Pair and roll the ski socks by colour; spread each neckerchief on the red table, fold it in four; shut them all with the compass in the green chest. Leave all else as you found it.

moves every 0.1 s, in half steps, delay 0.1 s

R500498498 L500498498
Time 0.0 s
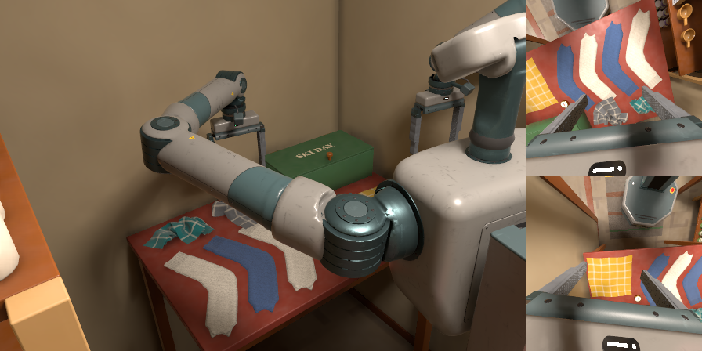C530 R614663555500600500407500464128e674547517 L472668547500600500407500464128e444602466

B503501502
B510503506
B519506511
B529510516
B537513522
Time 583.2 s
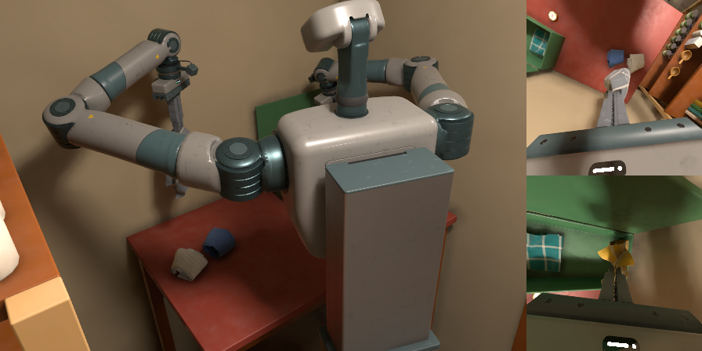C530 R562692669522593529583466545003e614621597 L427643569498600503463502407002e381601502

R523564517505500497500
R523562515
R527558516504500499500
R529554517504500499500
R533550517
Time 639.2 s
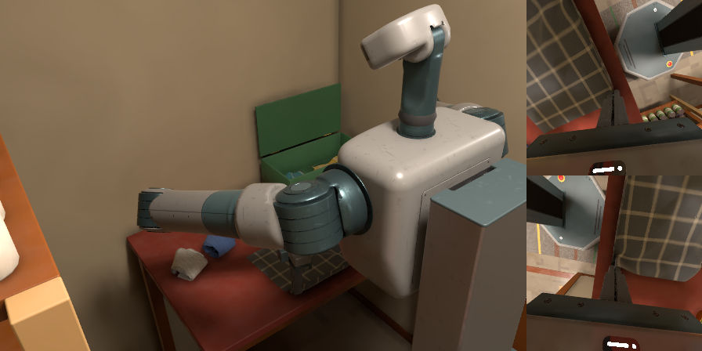C530 R558742534502600500441501581002e619648585 L507742499501600500531499405002e429649477

R488452516500500490500 L488452516497500495500e480454496
R485446523500500490500 L484444525499500494500e480444496
R479438532500500490500 L478436534499500494500
R472428543502500490500 L472428543499500494500
R468420554503500488500 L466420554497500493500
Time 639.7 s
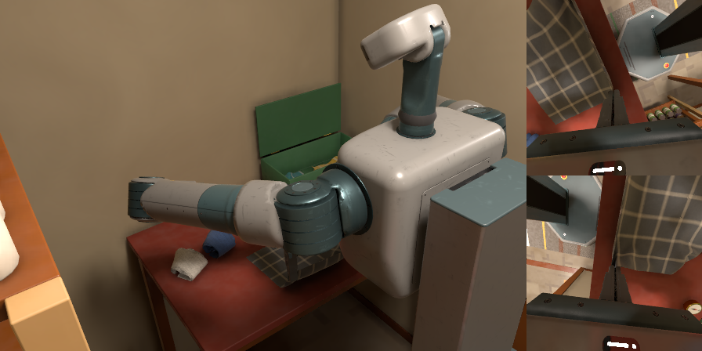C530 R555732538508600500442504581002e614641587 L504731504505600498531497405002e425640476

R464414562503498488500e469424512 L463414559
R461412565502500490500 L459412565497500495500
R459412567502500490500 L459412567499500496500
R459410567500500492500 L459412567499500496500
R461410567500500492500 L459410569499500496500
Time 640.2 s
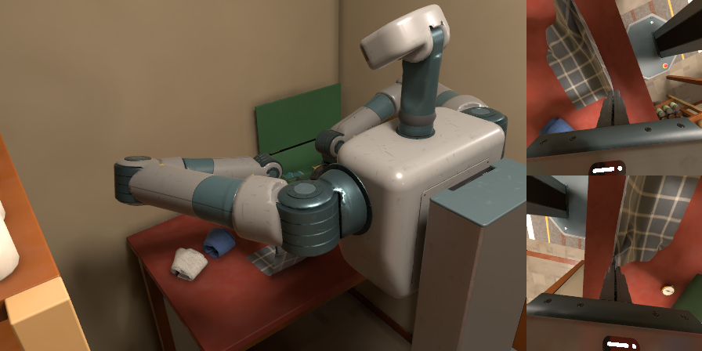C530 R547715551515599501442508581002e609626589 L497715516509600497530494405002e422626474

R459406569499500494500 L457406568499500496500
R458406571501500494500 L456404570499500496500
R458404573501500494500 L456404572499500496500e507446508
R458406573501500494500 L456406572498500498500
R458414571 L458414571498500498500
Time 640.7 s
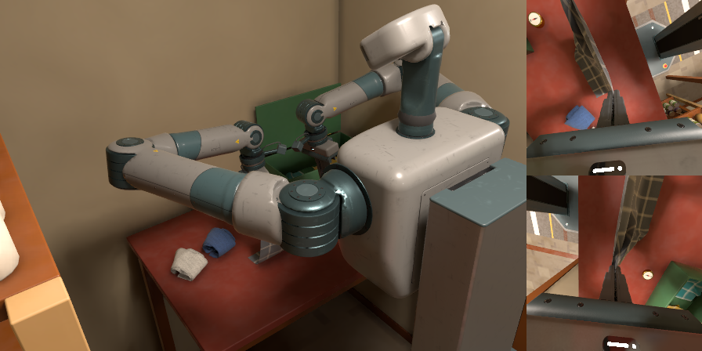C530 R538696565520598501443511581002e605614589 L488696531513599496530492405002e421615474

R460424569501500496500 L460424569
R463436566e469462493 L463436566
R466446562 L466448562
R469456559 L467456558
R471460559 L469460557
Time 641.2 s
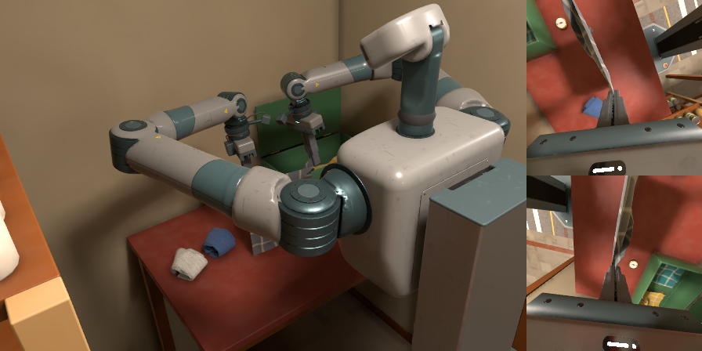C530 R529681580522598500443512581002e599605588 L479681545514599495530490405002e424607478

R472464555 L470464555
R474470554 L473468551
R478476546 L476476546
R479482540 L477482540
R483486533 L483488533
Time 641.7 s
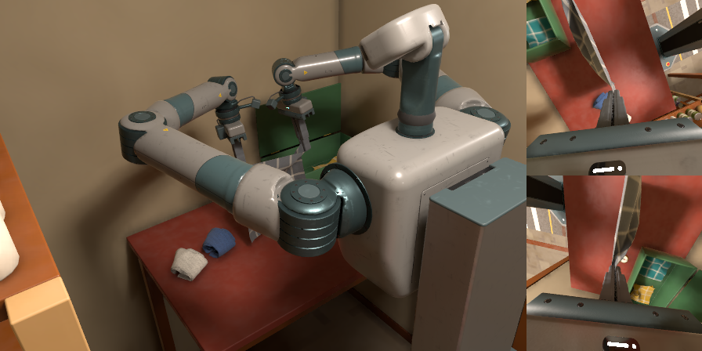C530 R524674590522598500443513581002e594602587 L474674556514599495530490405002e428605483

R486492526 L486494526
R489498520 L488498520
R492502517 L490500516
R492502517 L491502514
R493502513 L491502512
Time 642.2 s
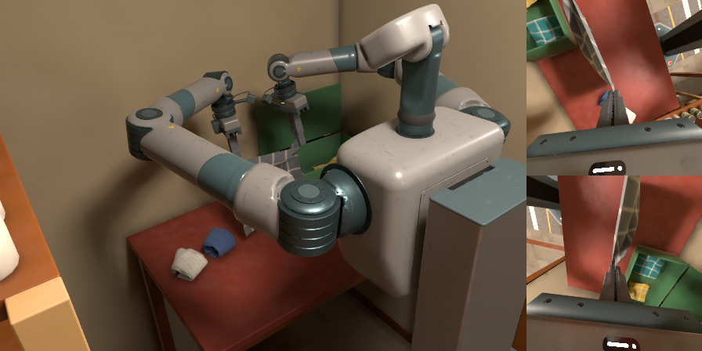C530 R520673597522598501443512581002e590602586 L470673563514599495530491405002e431605486

R496502511 L492504510
R496504509 L494502507
L497502503
hold
hold
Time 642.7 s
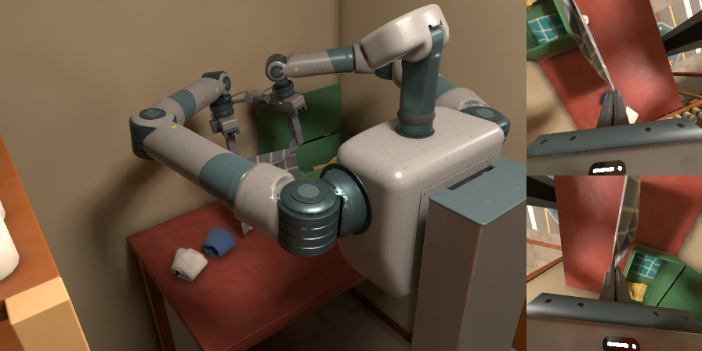C530 R519674600522598501443512581002e588603586 L469674566514599495530491405002e433606488

R500498498
hold
hold
hold
hold
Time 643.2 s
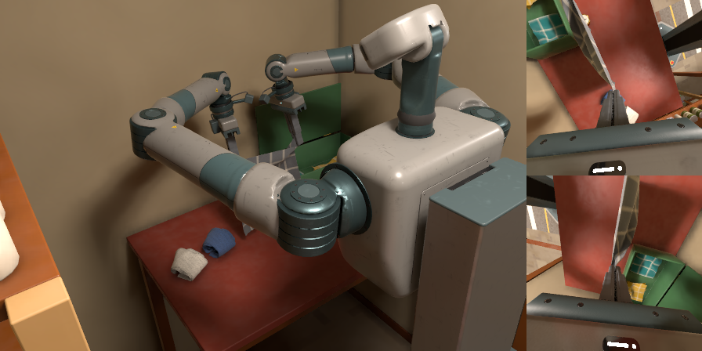C530 R518674600522598501443512581002e588603586 L469674566514599495530491405002e433606488

hold
hold
hold
hold
hold
R508506490 L504504489
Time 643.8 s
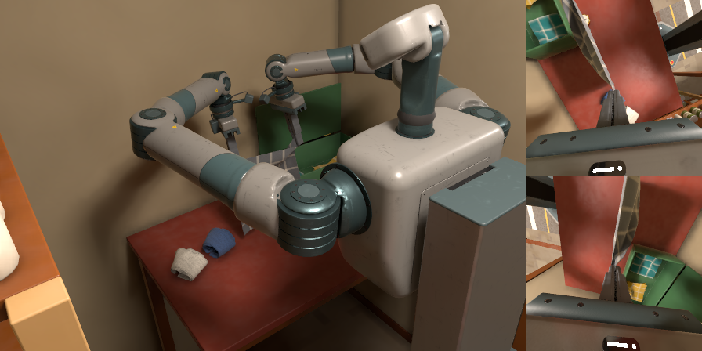C530 R518674600522598501443512581002e588603586 L469674566514599495530491405002e433606488

R512514480498500498500 L510512482498500500500
R520524472 L518522471
R525530462497500497500 L525530462497500497500e490510490
R533540450497500497500 L532540448497500497500e483520484
R541548435495500497500 L539548433495500497500e478522477
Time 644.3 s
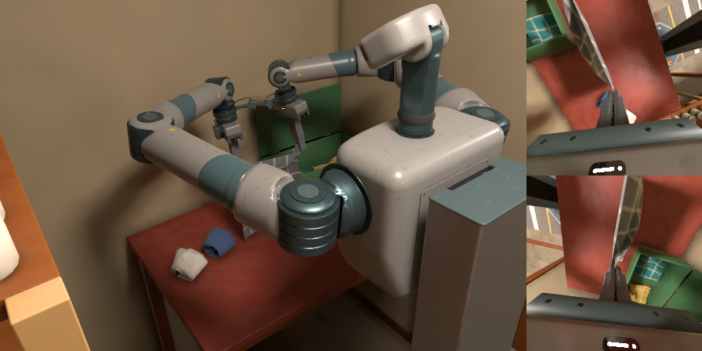C530 R521677597523597500443513581002e590605586 L471677562514599494530490405002e431607486

R548556422 L548556420
R551562415 L550562413
R552564413 L550566413
R549566414498500500500e531534507 L547566414
R546568420496500501500e526536504 L546566418498500498500
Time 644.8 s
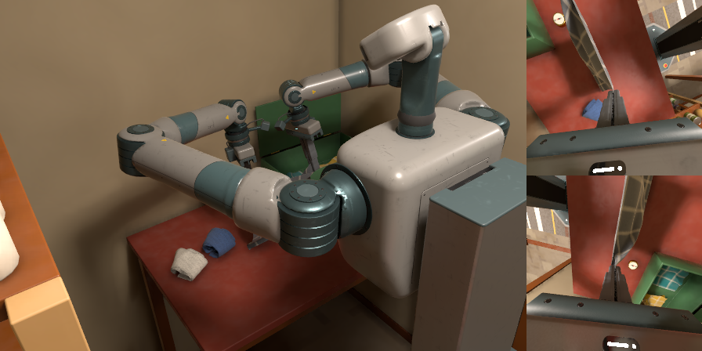C530 R530689582524597498443515581002e598611588 L480689548515599492530488405002e426612481

R543568423 L544568421496500499500
R543570425496500501500 L541570425
R540566429496500501500 L540568429
R540568431495500503500 L538568428
R540570431 L540570429498500500500
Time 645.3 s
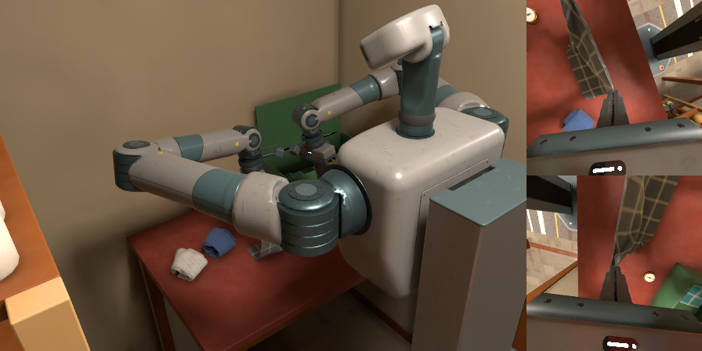C530 R539703567523597496443517581002e604618589 L489703532515598491530486406002e423619477

R540570431497500503500 L538568430
R537570432499500504500 L537570432500502502500e501544496
R536570436 L534568436e504542499
R536570438501500506500 L534568438501500504500e506542501
R533566442501500506500 L531564441501500504500e506546499
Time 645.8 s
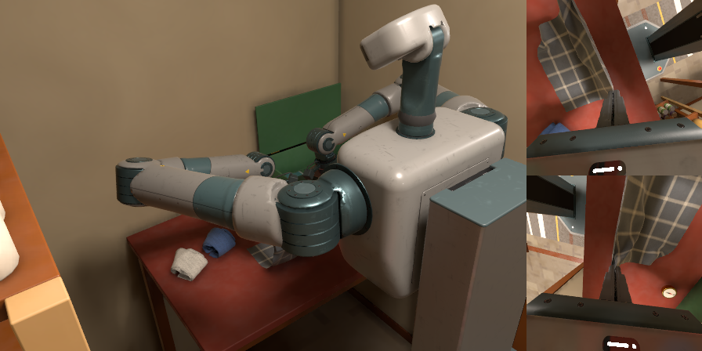C530 R547719552520598495443516580002e608628589 L497719518514599490530487405002e422628475

R530564445501500506500 L531562443503500505500e508548500
R528560447500500508500 L528558447503500505500e508544500
R527558451502500509500 L525556450505500505500
R525552452504500511500 L525552452505500507500
R524550456506500511500 L524548456507500508500
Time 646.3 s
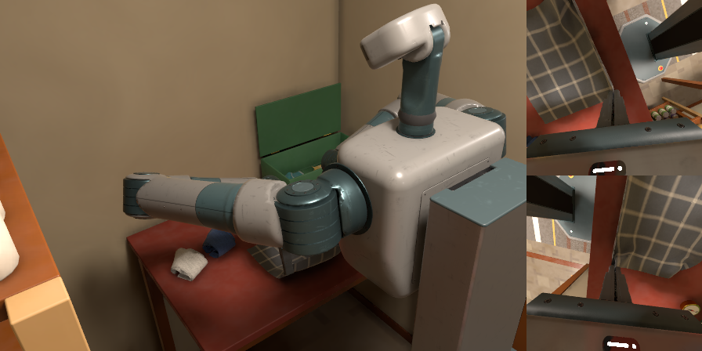C530 R553732541515599496442512581002e611638587 L503732507510599493530490405002e424638475

R521544461505500513500 L521544460506500510500
R517540467503500513500 L517540467508500510500
R513534476503500513500e526528491 L514536474506500510500
R512530480503500513500e528522494 L511530480506500510500
R509524486503500513500 L509526486506500510500
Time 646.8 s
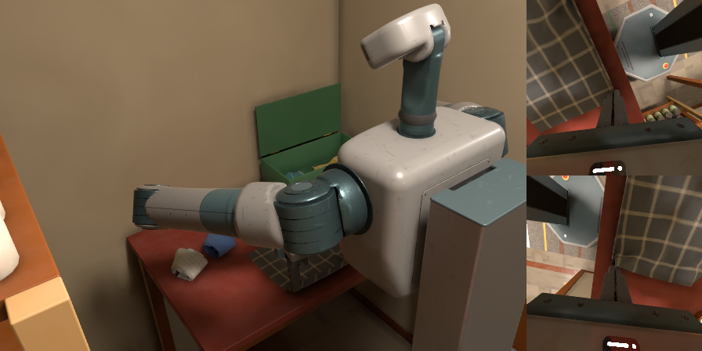C530 R557741535506600499441505581002e616647585 L507741500504600497531496405002e427647476

R506516489504500511500 L506520489507500508500
R504510493502500509500 L504512493
hold
hold
hold
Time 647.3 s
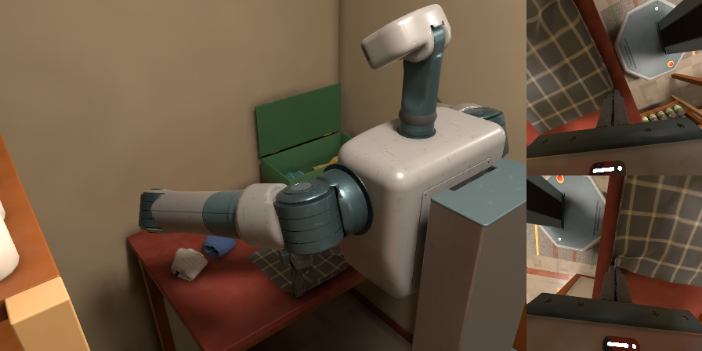C530 R558744533500600500441500581002e620650584 L508744499500600500531500405002e430651478

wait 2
R503498495500500498508 L502502492500500500508
R506498491500500498521 L504502489500500500521
R509498486 L507500485
R510498482500500500512 L510498482500500500512
R510498482 L512498482
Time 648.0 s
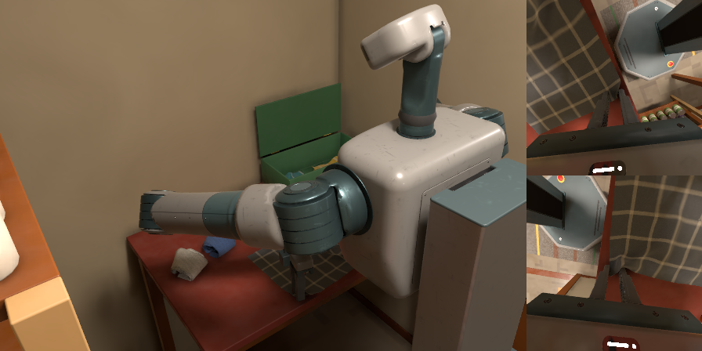C530 R559744532500600500441500581023e620651584 L508744498500600500531500405023e430652477

R510498484500500500505 L512498482500500500505
R509498488 L509498486
R506496489 L506496489
R503484495498500500500 L503484495496498499500e500484508
R500468498495500497500 L500468500493492496500e489470504
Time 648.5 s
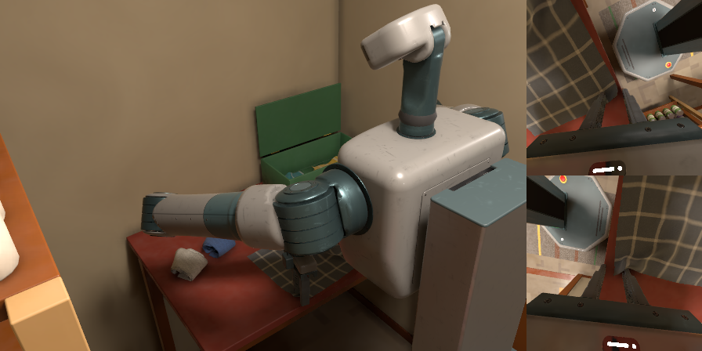C530 R560744529500600500441500581040e621652583 L510744495500600500531500405040e431653477

R495446503489500494500 L497446505489486494500e481452502
R494430507486500491500 L494430507486482491500
R492424507484500488500 L494424509484482490500
R494430507486500489500 L494430507486484491500
R495452503 L497452503489488494500
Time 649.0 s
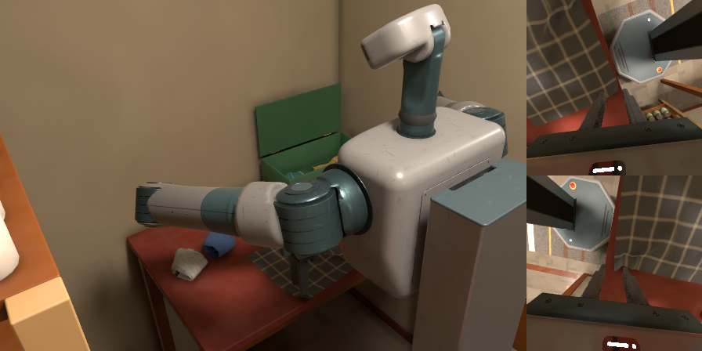C530 R560734530504600493442508581040e621644586 L510734496505600493539492408040e428645478

R498474502495500497500
hold
hold
hold
hold
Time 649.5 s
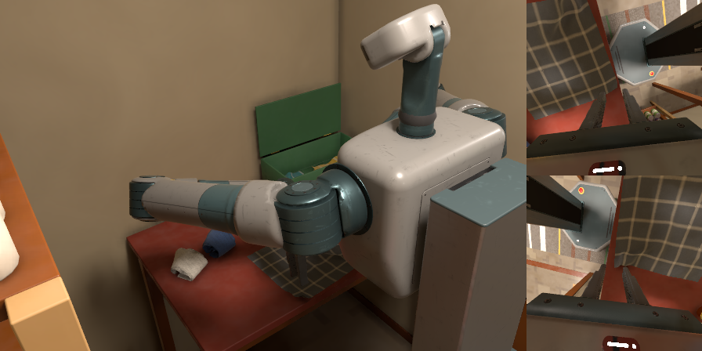C530 R559728531507599488442514580040e621639587 L509728497508599489543486411040e426641477

hold
L498500498
R500500498 L497500497
hold
L498500498
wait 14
R497512495505500503500 L506512499505496505500
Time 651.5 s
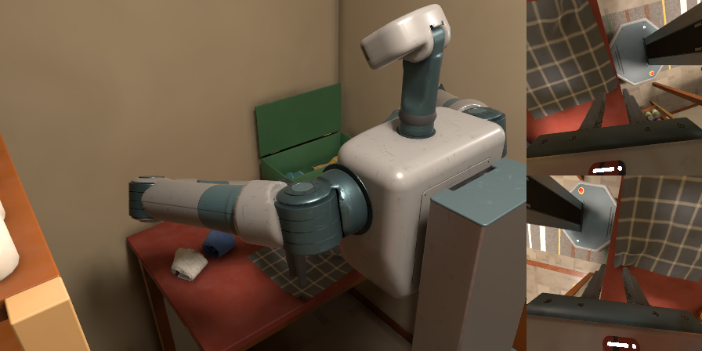C530 R559728531507599488442514580040e621640587 L509728497508599489543486411040e426641477

R493526492511500506497e486520497 L513526499510492508497
R492542490516500510500e481534494 L519540498516488512500
R490546492520500512500 L522544501518486512500
R491546492518500512500 L520544502516488512500
R493540494514500511500 L516540499514490509500
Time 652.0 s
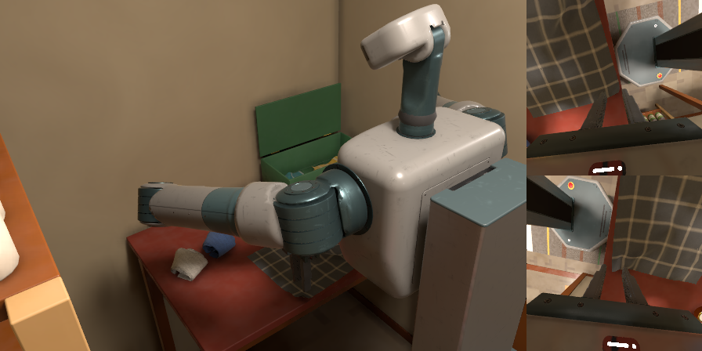C530 R558734530502600497441503581037e618644586 L511735497502600497550496413037e430647479

R495532495509500506500 L511532498
R497524497 L504524499
R498518498 L502518498
R500514498 L500514498
R500514498 L500512498
